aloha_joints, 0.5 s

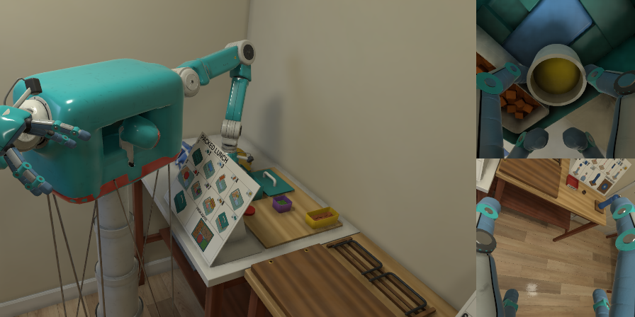R joints 22 71 42 129 -69 98 -76, 317 -352 530, 57 52 -63, 65 -76 -5, 126, tips 0 -73 123, 72 0 123, 0 72 123, -72 0 123. L joints 20 105 -89 136 -140 37 39, 111 463 72, -4 1 -100, 91 -41 -4, 48, tips 0 42 123, 40 0 123, 0 -19 91, -19 0 91. Torso joints 618. Base. Camera 891 -693 879, -48 75 -46, 82 57 9
[0.349, 1.837, -1.548, 2.380, -2.452, 0.643, 0.684, 0.38, 0.000, 0.042, 0.123, 0.040, 0.000, 0.123, 0.000, -0.019, 0.091, -0.019, 0.000, 0.091, 0.377, 1.238, 0.732, 2.260, -1.205, 1.713, -1.320, 1.00, 0.000, -0.073, 0.123, 0.072, 0.000, 0.123, 0.000, 0.072, 0.123, -0.072, 0.000, 0.123, 0.618, 0.000, 0.000, 0.000]

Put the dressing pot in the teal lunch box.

[0.333, 1.791, -1.547, 2.345, -2.485, 0.646, 0.709, 0.26, 0.000, 0.035, 0.122, 0.030, 0.000, 0.122, 0.000, -0.019, 0.091, -0.019, 0.000, 0.092, 0.377, 1.238, 0.732, 2.260, -1.205, 1.713, -1.320, 1.00, 0.000, -0.073, 0.123, 0.072, 0.000, 0.123, 0.000, 0.072, 0.123, -0.072, 0.000, 0.123, 0.618, 0.000, 0.000, 0.000]
